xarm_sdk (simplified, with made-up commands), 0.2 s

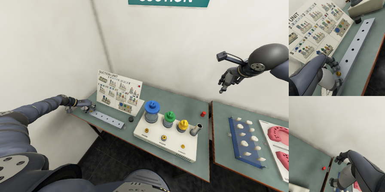R 561 -299 1151, 0 0 -100, 94 -34 0, 52, tips 15 13 124, 24 80 126, 7 80 125, -10 40 66, -21 39 60. L 498 544 799, 0 0 -100, -73 68 0, 28, tips 15 -25 124, 24 -68 125, 6 -68 125, -10 -40 66, -22 -39 59. Base. Camera 129 16 1472, 67 13 -73, 19 -98 0
right.set_servo_cartesian([560.5, -298.9, 1151.0, -179.9, 0.1, 70.0])
right.set_gripper_position(460)
right.move_thumb(14.8, 13.1, 124.1)
right.move_index(24.0, 80.0, 125.8)
right.move_middle(6.6, 80.1, 124.9)
right.move_ring(-9.7, 40.4, 66.0)
right.move_little(-21.5, 38.9, 59.6)
left.set_servo_cartesian([497.7, 544.0, 798.7, 179.8, -0.1, -133.2])
left.set_gripper_position(247)
left.move_thumb(14.9, -25.2, 124.2)
left.move_index(23.7, -68.2, 125.2)
left.move_middle(5.9, -68.0, 125.3)
left.move_ring(-9.7, -39.7, 65.6)
left.move_little(-21.6, -38.6, 59.3)
base.move(0.0, 0.0, 0.0)

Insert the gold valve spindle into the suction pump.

right.set_servo_cartesian([560.3, -299.3, 1151.0, -179.9, 0.0, 70.0])
right.set_gripper_position(459)
right.move_thumb(14.5, 13.8, 124.9)
right.move_index(24.0, 79.9, 125.8)
right.move_middle(6.6, 80.3, 125.1)
right.move_ring(-9.8, 40.5, 65.8)
right.move_little(-21.1, 39.4, 59.3)
left.set_servo_cartesian([497.8, 543.8, 798.2, 179.8, -0.1, -133.2])
left.set_gripper_position(251)
left.move_thumb(14.7, -24.4, 124.3)
left.move_index(23.7, -68.5, 125.2)
left.move_middle(5.9, -68.1, 125.4)
left.move_ring(-9.9, -39.7, 64.9)
left.move_little(-21.2, -38.6, 58.7)
base.move(-0.1, 0.0, 0.0)
